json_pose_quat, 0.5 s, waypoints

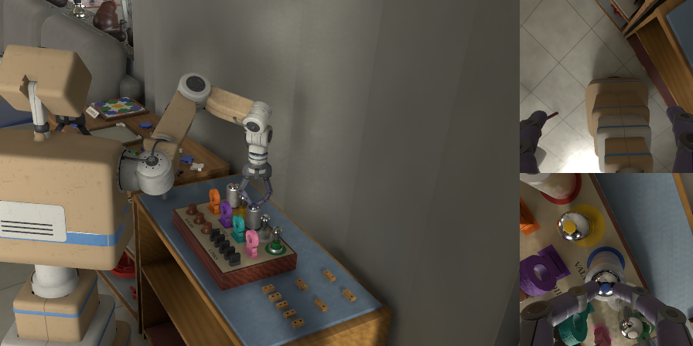R 325 -537 160, -1 0 -100, 3 -100 0, 13, tips 0 -15 144, 0 14 143. L 405 68 254, 0 0 -100, 0 -100 0, 126, tips 0 75 146, 0 -74 147. Base. Camera -1255 -582 1079, 89 2 -46, 5 -100 6
{"right": {"position": [0.325, -0.537, 0.160], "rotation": [0.001, -1.000, -0.014, 0.003], "gripper": 0.013, "thumb": [0.000, -0.015, 0.144], "index": [0.000, 0.014, 0.143]}, "left": {"position": [0.405, 0.068, 0.254], "rotation": [0.002, -1.000, 0.000, 0.001], "gripper": 0.126, "thumb": [0.000, 0.075, 0.146], "index": [0.000, -0.074, 0.147]}, "base": [0.000, 0.000, 0.000]}

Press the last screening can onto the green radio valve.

{"right": {"position": [0.324, -0.536, 0.175], "rotation": [-0.001, -1.000, -0.013, 0.002], "gripper": 0.028, "thumb": [0.000, -0.023, 0.146], "index": [0.000, 0.022, 0.146]}, "left": {"position": [0.404, 0.069, 0.255], "rotation": [0.001, -1.000, 0.000, 0.001]}}
